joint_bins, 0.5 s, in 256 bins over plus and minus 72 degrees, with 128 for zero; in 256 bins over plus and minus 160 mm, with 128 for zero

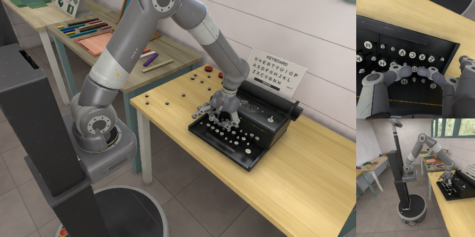R joints 12 29 -8 110 -4 51 -145, 540 -152 68, -2 5 -100, -27 96 5, 9, tips 0 -20 158, 30 111 168, 0 13 160, -30 117 164. Torso joints 683. Base. Camera -136 -576 784, 52 53 -67, 74 -67 5

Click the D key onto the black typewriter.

127 126 127 128 127 129 130 20 128 125 129 128 128 128 128 133 129 128 128 128 128 128 128 128
